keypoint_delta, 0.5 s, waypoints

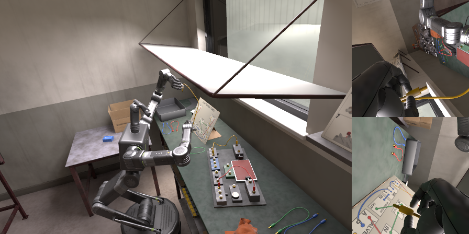R 32 855 1567, 62 51 59, -66 -6 75, 7, tips 17 31 106, 18 63 108, 6 43 74, -10 40 66, -21 39 59. L -7 511 1586, 88 40 -24, 26 0 96, 1, tips 17 -36 106, 19 -57 108, 6 -46 63, -10 -44 55, -22 -42 50. Base. Camera 1025, -6 42 90, 99 13 0

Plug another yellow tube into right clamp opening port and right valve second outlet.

R500500501495500505504501495t501511495i502487495m500500498r500500499l500500498 L500500500499500496501500505t502490495i502509495m500500500r500501501l501501501 B500500500
